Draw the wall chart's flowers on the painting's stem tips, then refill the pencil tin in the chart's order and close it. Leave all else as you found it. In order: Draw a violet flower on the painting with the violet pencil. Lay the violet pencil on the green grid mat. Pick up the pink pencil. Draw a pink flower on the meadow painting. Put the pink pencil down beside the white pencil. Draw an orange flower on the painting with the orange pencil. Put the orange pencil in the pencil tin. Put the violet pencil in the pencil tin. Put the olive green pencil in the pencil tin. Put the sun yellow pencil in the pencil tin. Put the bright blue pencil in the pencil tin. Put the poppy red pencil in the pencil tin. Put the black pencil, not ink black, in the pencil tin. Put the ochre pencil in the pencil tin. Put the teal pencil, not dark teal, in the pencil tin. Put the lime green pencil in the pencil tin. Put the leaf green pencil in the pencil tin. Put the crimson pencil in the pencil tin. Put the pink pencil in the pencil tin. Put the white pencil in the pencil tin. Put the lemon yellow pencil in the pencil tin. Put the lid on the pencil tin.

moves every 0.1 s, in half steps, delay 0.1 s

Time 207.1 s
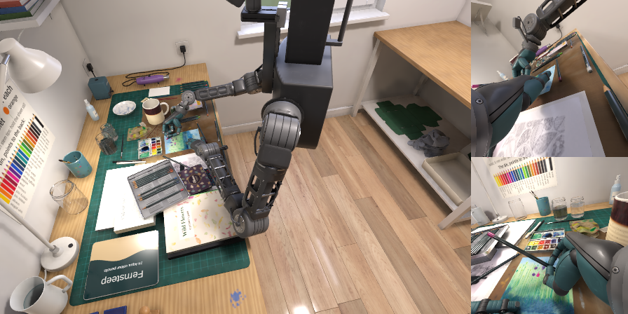C548 R410722485508571430401500488000t518537605i519553608m507545563r490543556e518685545 L446732465485596522555527421021t555396575i524366607m505354609r485365607e505697353

R511502506
R504500510
R495502507
R494502499
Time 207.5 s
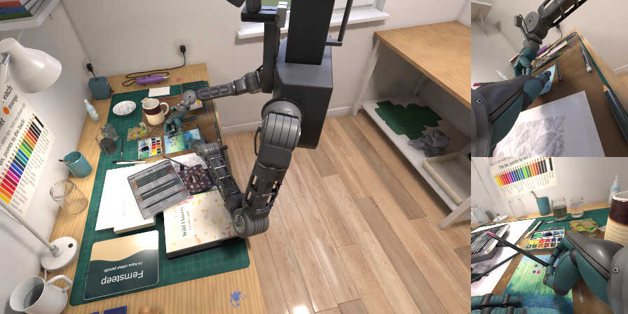C548 R411722486509571430401500488000t518537605i519553608m507545563r490543556e519685546 L446732465485596522555527421021t555396575i524366608m505354609r485365607e505697353

R497502492
R503502493
R505500495
R506502499
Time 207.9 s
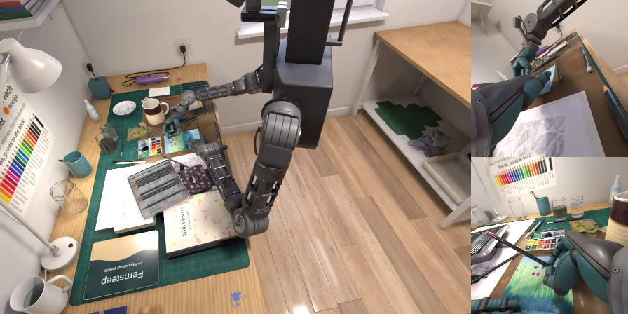C548 R410722485508571430401500488000t518537605i519553608m507545563r490543556e518685545 L446732465485596522555527421021t555396575i524366607m505354609r485365607e505697353

R506502501
R503502504
hold
R500500498
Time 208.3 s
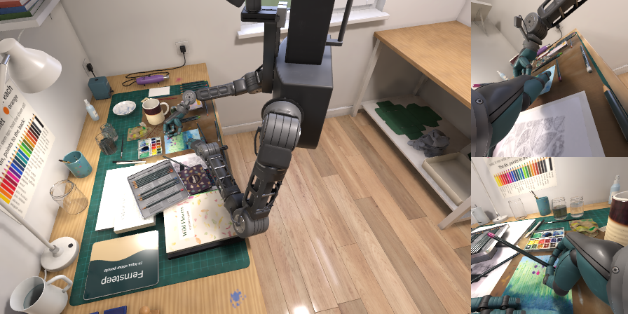C548 R410722486508571430401500488000t518537605i519553608m507545563r490543556e518685546 L446732465485596522555527421021t555396575i524366607m505354609r485365607e505697353

R499500496
R502502498
R506502499
R506498499
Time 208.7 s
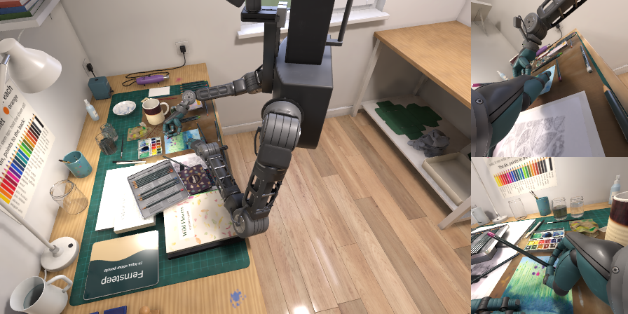C548 R410722486509571430401500488000t518537605i519553608m507545563r490543556e518685546 L446732465485596522555527421021t555396575i524366607m505354609r485365607e505697353

R504494499
R502490500
R502490500
R502494500
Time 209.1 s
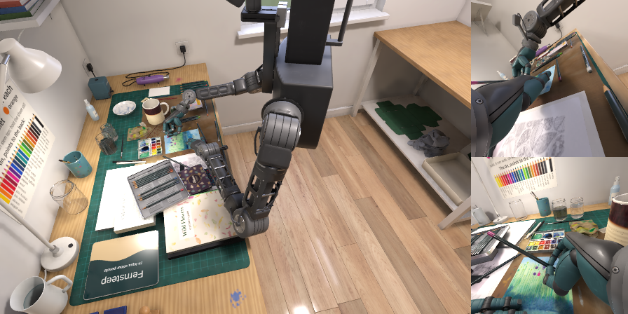C548 R411720486508571430401500488000t518537605i519553608m507545563r490543556e519685546 L446732465485596522555527421021t555396575i524366608m505354609r485365607e505697353

hold
hold
R508502489
R513504478
R514506475
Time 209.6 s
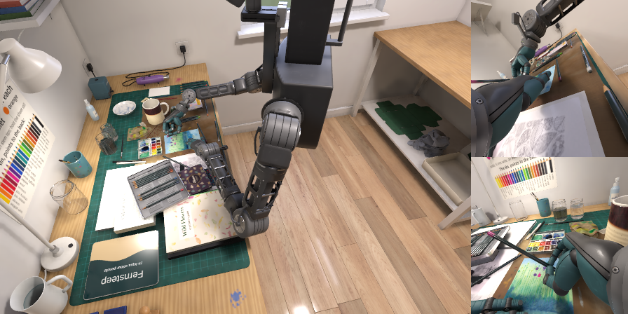C548 R411720484508571430401500488000t518537605i519553608m507545563r490543556e519686546 L446732465485596522555527421021t555396575i524366608m505354609r485365607e505697353

R511506480
R508506487
R503508493
R502508500
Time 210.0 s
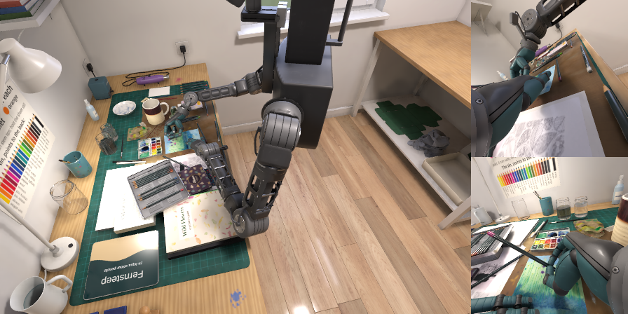C548 R413721481508571430401500488000t518537605i519553608m507545563r490543556e520686545 L446732465485596522555527421021t555396575i524366607m505354609r485365607e505697353

R502506500
hold
hold
hold
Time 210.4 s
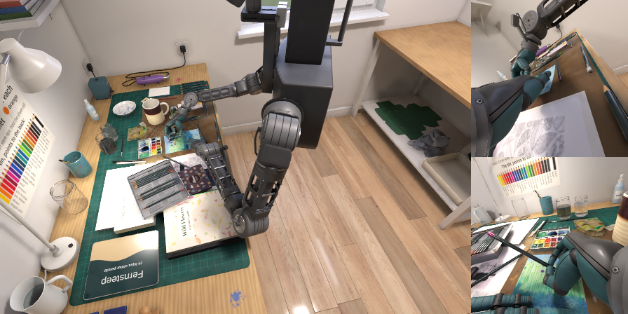C548 R413722481508571430401500488000t518537605i519553608m507545563r490543556e520687545 L446732465485596522555527421021t555396575i524366607m505354609r485365607e505697353

hold
hold
hold
R502502498
R500502498
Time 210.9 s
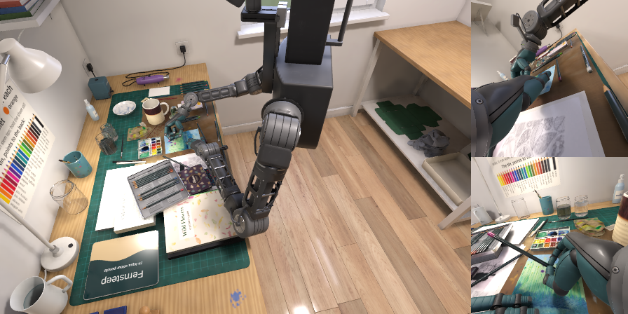C548 R413722481508571430401500488000t518537605i519553608m507545563r490543556e520687545 L446732465485596522555527421021t555396575i524366607m505354609r485365607e505697353

R501502496
R506502497
hold
R504502501
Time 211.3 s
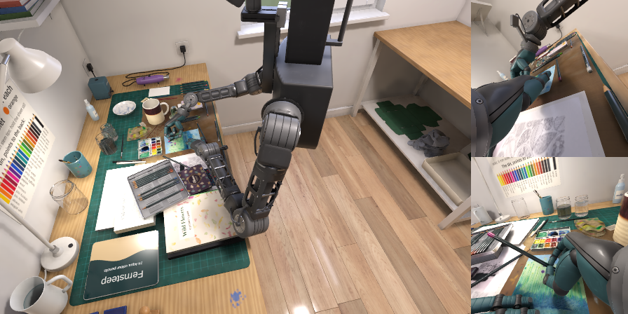C548 R413722481508571430401500488000t518537605i519553608m507545563r490543556e520687545 L446732465485596522555527421021t555396575i524366607m505354609r485365607e505697353

R503502504
R501502504
R498502500
R499502494
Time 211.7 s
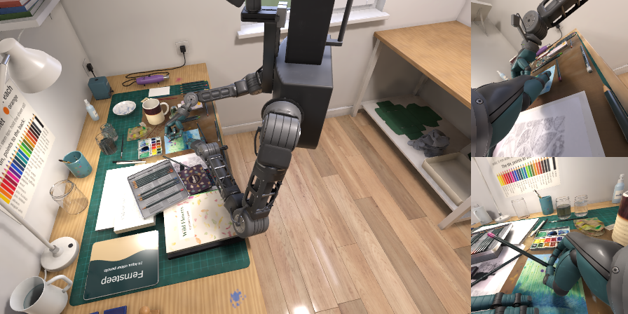C548 R413722481508571430401500488000t518537605i519553608m507545563r490543556e520687545 L446732465485596522555527421021t555396575i524366607m505354609r485365607e505697353

R503502493
R505500495
R506502499
R507502503
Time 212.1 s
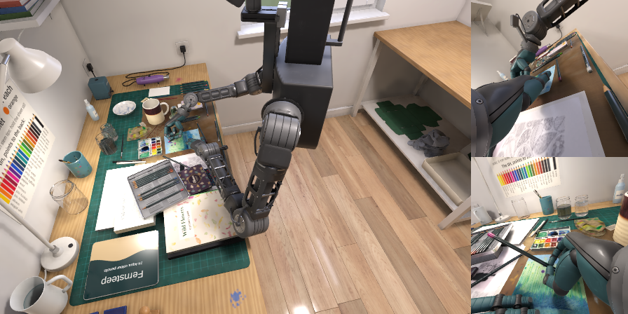C548 R413722481508571430401500488000t518537605i519553608m507545563r490543556e520687545 L446732465485596522555527421021t555396575i524366608m505354609r485365607e505697353

R503502504
R499502504
R498500498
R499500494
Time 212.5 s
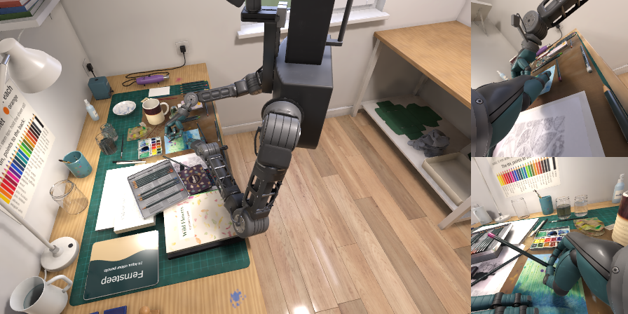C548 R413722482508571430401500488000t518537605i519553608m507545563r490543556e520687545 L446732465485596522555527421021t555396575i524366607m505354609r485365607e505697353

R503502491
R505502493
R508502499
R509502505
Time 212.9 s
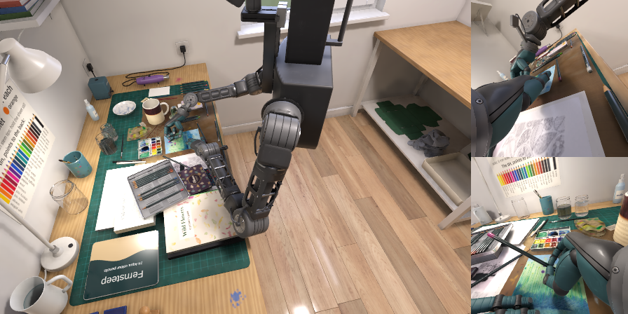C548 R413722480508571430401500488000t518537605i519553608m507545563r490543556e520687545 L446732465485596522555527421021t555396575i524366607m505354609r485365607e505697353

R503502506
R499502504
R496500499
R497502494
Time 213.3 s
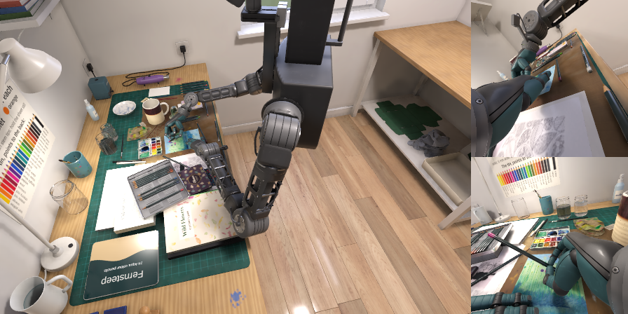C548 R413722481508571430401500488000t518537605i519553608m507545563r490543556e520687545 L446732465485596522555527421021t555396575i524366608m505354609r485365607e505697353

R503502491
R507500493
R510502498
R509502505
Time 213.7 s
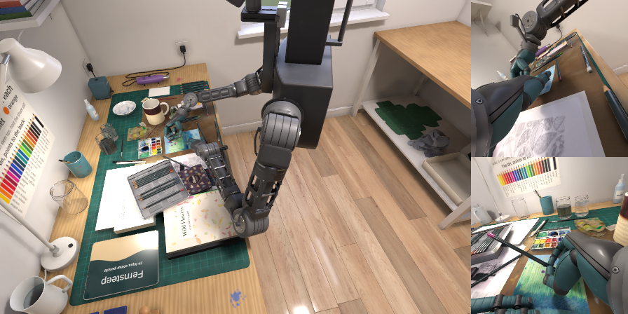C548 R413722480508571430401500488000t518537605i519553608m507545563r490543556e520687545 L446732465485596522555527421021t555396575i524366607m505354609r485365607e505697353

R503502508
R497502505
R494502499e490494502
R495500493
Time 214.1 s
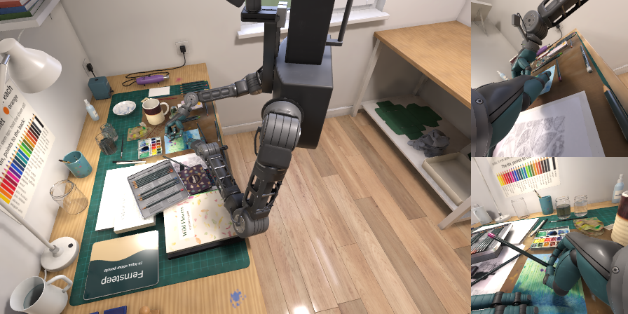C548 R413722482508571430401500488000t518537605i519553608m507545563r490543556e520686545 L446732465485596522555527421021t555396575i524366607m505354609r485365607e505697353

R503500491
R509502491
R512502498
R509502505
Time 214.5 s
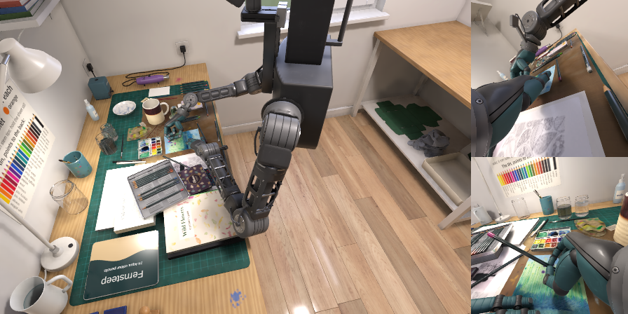C548 R413722480509571430401500488000t518537605i519553608m507545563r490543556e520686546 L446732465485596522555527421021t555396575i524366607m505354609r485365607e505697353

R504502510
R497502507
R492500499
R493500491
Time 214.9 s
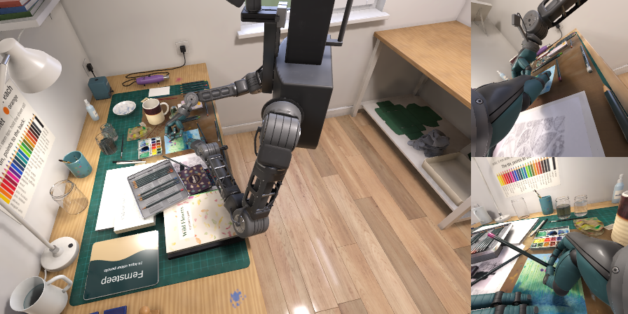C548 R413722482508571430401500488000t518537605i519553608m507545563r490543556e519686546 L446732465485596522555527421021t555396575i524366608m505354609r485365607e505697353

R502502490
R511502490
R514502498
R511502506
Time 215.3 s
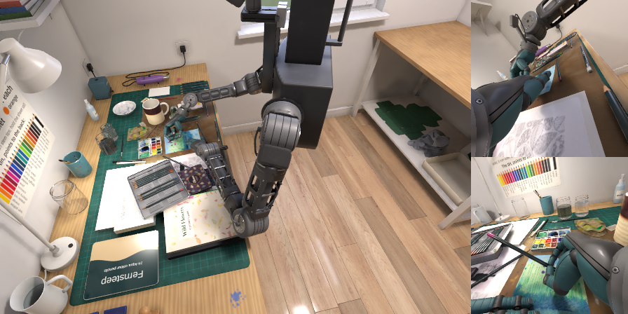C548 R413722480509571430401500488000t518537605i519553608m507545563r490543556e520686546 L446732465485596522555527421021t555396575i524366607m505354609r485365607e505697353

R504502510
R495502509
R490500500
R493500491
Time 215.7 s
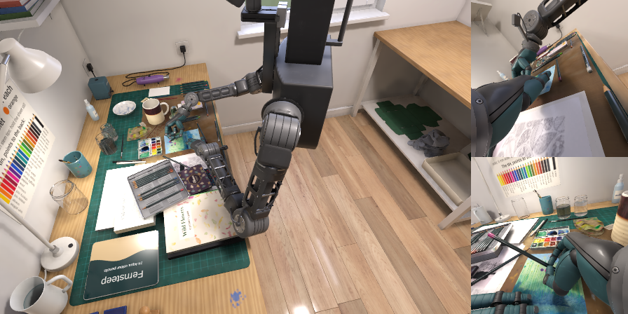C548 R413722482508571430401500488000t518537605i519553608m507545563r490543556e519686546 L446732465485596522555527421021t555396575i524366608m505354609r485365607e505697353

R502502486
R510502488
R516502498
R511502508
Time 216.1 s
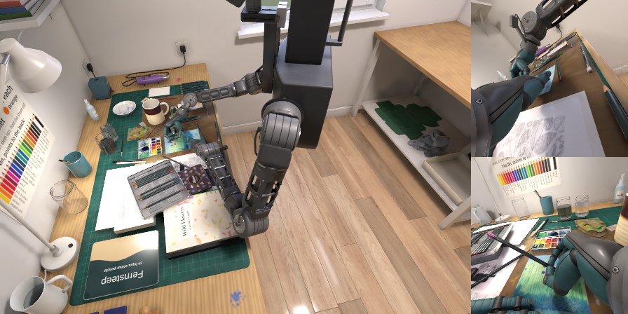C548 R413722480509571430401500488000t518537605i519553608m507545563r490543556e520686546 L446732465485596522555527421021t555396575i524366607m505354609r485365607e505697353

R504502510
R495502507
R494500499
R497500494
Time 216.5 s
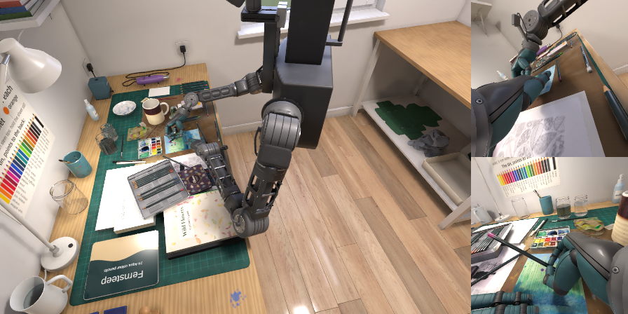C548 R413722482508571430401500488000t518537605i519553608m507545563r490543556e520686546 L446732465485596522555527421021t555396575i524366608m505354609r485365607e505697353

R503502491
R505502495
hold
R504502501
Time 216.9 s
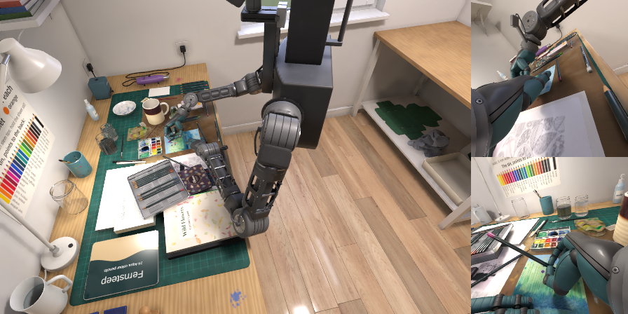C548 R413722481508571430401500488000t518537605i519553608m507545563r490543556e520686545 L446732465485596522555527421021t555396575i524366607m505354609r485365607e505697353

R503502504
hold
R500502500
R499502496
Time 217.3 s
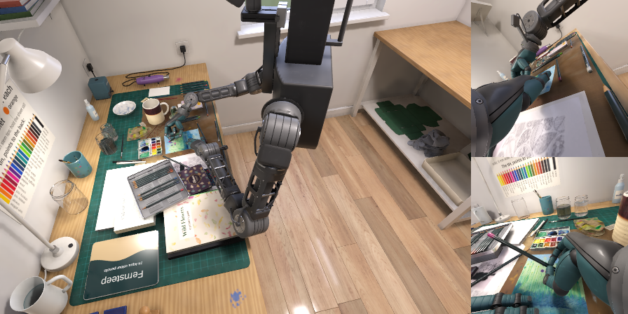C548 R413722481508571430401500488000t518537605i519553608m507545563r490543556e520686546 L446732465485596522555527421021t555396575i524366608m505354609r485365607e505697353

R503500495
R506500499
R506500501
R504496499
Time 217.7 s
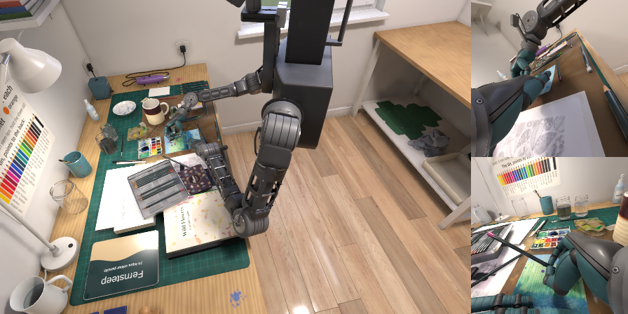C548 R413722481508571430401500488000t518537605i519553608m507545563r490543556e520686546 L446732465485596522555527421021t555396575i524366608m505354609r485365607e505697353

R502490498
R502488498
R502492500
hold
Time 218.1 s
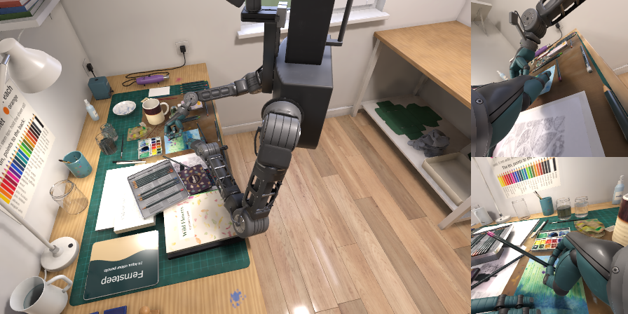C548 R413720481508571430401500488000t518537605i519553608m507545563r490543556e520686546 L446732465485596522555527421021t555396575i524366608m505354609r485365607e505697353

hold
hold
R495490497
R485478492
R461472484500498500500
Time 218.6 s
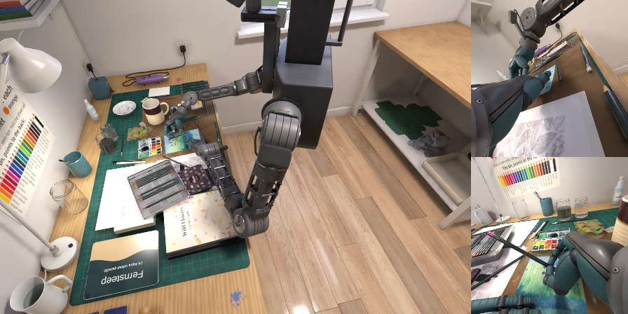C548 R412718481508571430401500488000t518537605i519553608m507545563r490543556e518685546 L446732465485596522555527421021t555396575i524366607m505354609r485365607e505697353

R444474476
R435476474
R442482477
R457486484
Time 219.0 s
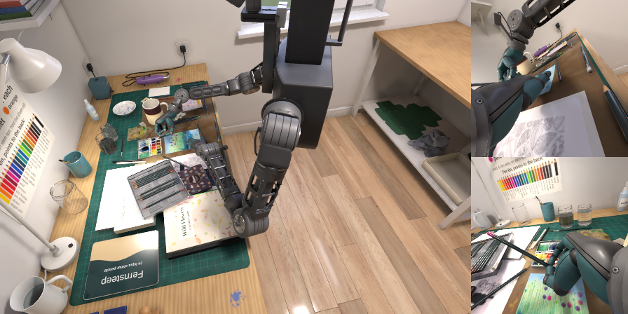C548 R399712476509571430401500487000t518537605i519553608m507545563r490543556e506681538 L446732465485596522555527421021t555396575i524366607m505354609r485365607e505697353

R474490490
R489496494
hold
hold
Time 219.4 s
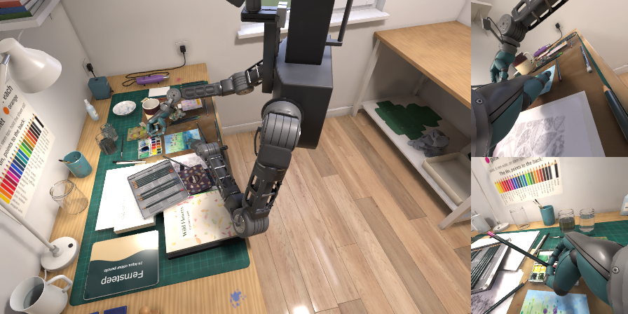C548 R395711474509571430401500487000t518537605i519553608m507545563r490543556e502680536 L446732465485596522555527421021t555396575i524366607m505354609r485365607e505697353

hold
R514512510
R523520521
R533528527
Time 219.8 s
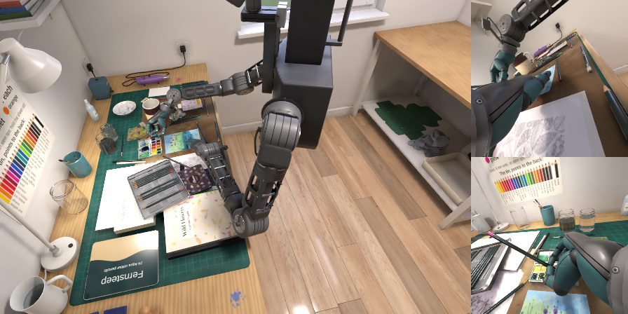C548 R397713476509571430401500487000t518537605i519553608m507545563r490543556e505681537 L446732465485596522555527421021t555396575i524366607m505354609r485365607e505697353

R535528529
R537530531500502500500
R535528531
R530524526
